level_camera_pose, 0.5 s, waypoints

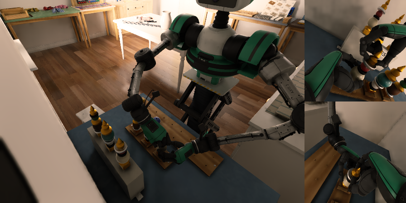R 49 572 402, 22 96 15, 65 -3 -76, 13, tips 18 26 107, 17 65 108, 7 43 74, -9 40 65, -22 39 60. L 50 628 398, -82 33 46, 49 -1 87, 39, tips 15 -16 125, 24 -70 125, 7 -70 125, -10 -43 56, -22 -42 51. Base. Camera 702, 0 66 76, 100 -1 0
R512643351522596515565497424013t500500500i500500500m500500500r500500500l500500500 L513657350418533546549499587039t500500500i500500500m500500500r500500500l500500500 B500500500

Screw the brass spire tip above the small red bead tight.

R512643351526596508539497408000t500507497i502490495m500500497r500500497l501500497 L513657350418534546549499587024t502468492i498513497m499516494
